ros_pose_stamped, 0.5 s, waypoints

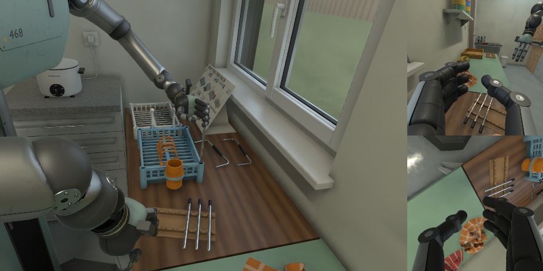R 420 -213 237, 10 46 -88, 1 89 47, 25, tips 0 -23 145, 23 21 146, 0 20 146, -23 21 146. L 471 232 305, 50 -87 -1, -87 -50 -2, 20, tips 0 19 145, 23 -18 146, 0 -18 146, -23 -18 147. Base. Camera 558 -560 689, -7 87 -49, 99 12 8
right_pose: {position: {x: 0.4204, y: -0.2130, z: 0.2370}, orientation: {x: 0.016, y: 0.970, z: 0.239, w: 0.050}}
right_gripper: {position: 0.0251}
right_thumb: {thumb_x: 0.0000, thumb_y: -0.0225, thumb_z: 0.1452}
right_index: {index_x: 0.0230, index_y: 0.0210, index_z: 0.1463}
right_middle: {middle_x: 0.0000, middle_y: 0.0203, middle_z: 0.1463}
right_ring: {ring_x: -0.0230, ring_y: 0.0207, ring_z: 0.1464}
left_pose: {position: {x: 0.4715, y: 0.2324, z: 0.3052}, orientation: {x: 0.613, y: -0.361, z: 0.612, w: 0.346}}
left_gripper: {position: 0.0196}
left_thumb: {thumb_x: 0.0000, thumb_y: 0.0193, thumb_z: 0.1445}
left_index: {index_x: 0.0230, index_y: -0.0179, index_z: 0.1462}
left_middle: {middle_x: 0.0000, middle_y: -0.0180, middle_z: 0.1465}
left_ring: {ring_x: -0.0230, ring_y: -0.0184, ring_z: 0.1465}
base: {forward: 0.0000, left: 0.0000, turn_left: 0.000}

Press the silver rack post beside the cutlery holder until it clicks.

right_pose: {position: {x: 0.4201, y: -0.2132, z: 0.2373}, orientation: {x: 0.016, y: 0.970, z: 0.239, w: 0.050}}
right_gripper: {position: 0.0261}
right_thumb: {thumb_x: 0.0000, thumb_y: -0.0237, thumb_z: 0.1453}
right_index: {index_x: 0.0230, index_y: 0.0214, index_z: 0.1463}
right_middle: {middle_x: 0.0000, middle_y: 0.0206, middle_z: 0.1464}
right_ring: {ring_x: -0.0230, ring_y: 0.0210, ring_z: 0.1465}
left_pose: {position: {x: 0.4697, y: 0.2330, z: 0.2860}, orientation: {x: 0.614, y: -0.355, z: 0.610, w: 0.352}}
left_gripper: {position: 0.0201}
left_thumb: {thumb_x: 0.0000, thumb_y: 0.0192, thumb_z: 0.1446}
left_index: {index_x: 0.0230, index_y: -0.0180, index_z: 0.1462}
left_middle: {middle_x: 0.0000, middle_y: -0.0189, middle_z: 0.1465}
left_ring: {ring_x: -0.0230, ring_y: -0.0174, ring_z: 0.1465}
